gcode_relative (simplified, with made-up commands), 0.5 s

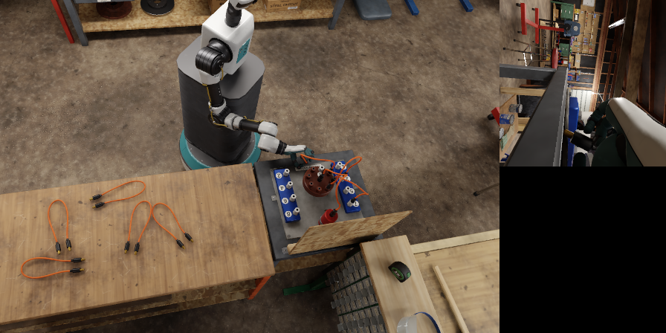R 613 -196 878, 88 -22 -43, 39 85 35, 16, tips 17 25 106, 17 68 107, 6 43 74, -10 40 66, -22 39 60. Base. Camera 694 -1084 2387, -18 42 -89, 83 55 10

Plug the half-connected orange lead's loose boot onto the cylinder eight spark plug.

G91 G1 X-3.5 Y0.5 Z1.4 A0.0 B0.0 C0.0 S5.2
M100 (thumb) 0.4 3.6 0.1
M100 (index) 1.3 -7.8 0.2
